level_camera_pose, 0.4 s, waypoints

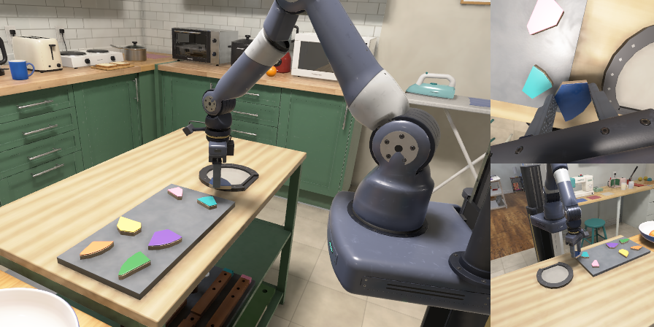R -58 438 896, -1 100 -1, -8 1 100, 50. Base. Camera 1306, 2 40 92, 100 -6 0
R486610474499600499492501600050 B500500500

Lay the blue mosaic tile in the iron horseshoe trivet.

R495611495500600500522500598040 B501501500
